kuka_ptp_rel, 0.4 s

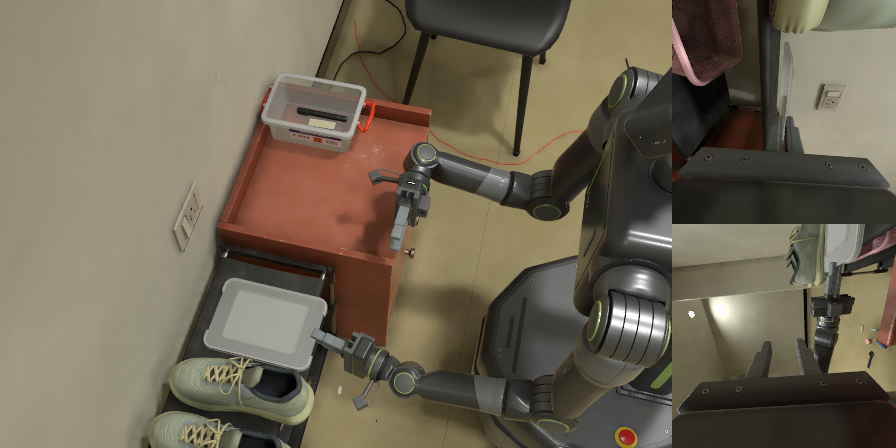R joints 14 -1 92 88 -84 16, 483 3 568, 5 100 0, 0 0 -100, 35. L joints 3 1 79 125 -15 -35, 603 191 430, 97 -23 0, 0 0 100, 3. Torso joints 343. Camera 366 824 1956, 15 -51 -85, -97 -25 -2

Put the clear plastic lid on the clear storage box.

L: PTP_REL {A1 -8.39, A2 3.40, A3 17.71, A4 -31.69, A5 -6.07, A6 36.19}
L: GRIP(0.0)
